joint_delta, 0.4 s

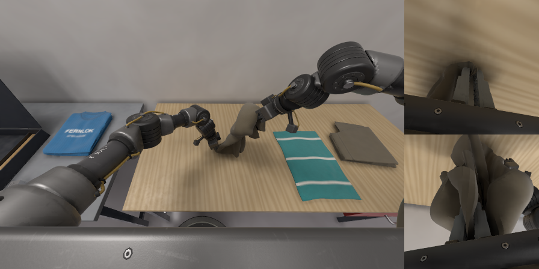R joints 98 49 -88 126 -72 -11 132, 521 -218 1103, 41 29 -87, -58 82 0, 9. L joints 68 -6 -93 50 -57 -7 61, 565 -84 818, 6 -33 -94, 98 18 0, 9. Torso joints 808. Base. Head 0 52. Camera 125 0 1497, 62 0 -79, 0 -100 0

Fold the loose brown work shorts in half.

R500501501500501500500496 L498499498496502500498499 B500500500
